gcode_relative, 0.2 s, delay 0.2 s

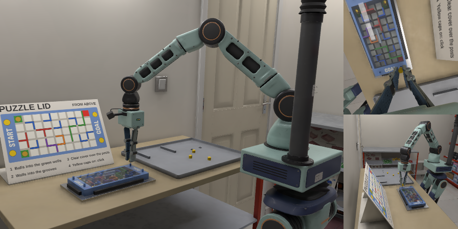R 504 319 78, 1 -1 -100, 100 0 1, 14. Base. Camera -516 1041 459, 73 -67 -17, -67 -74 3

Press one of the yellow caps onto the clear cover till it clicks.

G91 G1 X0.5 Y0.1 Z-0.6 A0.0 B0.0 C0.0 S8.3
